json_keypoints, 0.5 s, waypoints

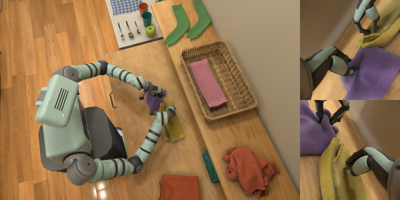R 564 0 818, 4 2 -100, 82 57 5, 11, tips 13 28 105, 18 51 105, 4 51 105. L 525 136 836, 4 -1 -100, -98 21 -4, 3, tips 13 -27 105, 18 -42 106, 5 -43 106. Base. Camera 358 -400 2130, 8 37 -93, 96 -29 -4
{"right": {"points": [559.4, -2.5, 937.5, 551.5, -8.6, 816.9, 577.3, 9.1, 818.4], "thumb": [12.6, 27.5, 104.7], "index": [17.6, 51.4, 105.0], "middle": [3.5, 51.5, 105.3]}, "left": {"points": [520.3, 137.5, 956.0, 513.5, 138.9, 835.6, 536.5, 133.8, 836.5], "thumb": [12.8, -26.6, 105.0], "index": [18.0, -42.3, 105.6], "middle": [5.3, -43.0, 105.8]}, "base": [0.0, 0.0, 0.000]}

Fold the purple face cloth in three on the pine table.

{"right": {"points": [560.3, -3.0, 933.7, 554.9, -7.2, 813.3, 575.2, 6.8, 814.4], "thumb": [12.4, 30.0, 104.2], "index": [17.6, 48.2, 105.1], "middle": [3.5, 47.7, 104.3]}, "left": {"points": [520.8, 137.6, 955.4, 515.7, 138.5, 835.1, 535.2, 134.2, 835.9], "thumb": [17.6, -62.6, 86.5], "index": [14.9, -18.8, 92.7], "middle": [3.9, -30.5, 98.5]}}
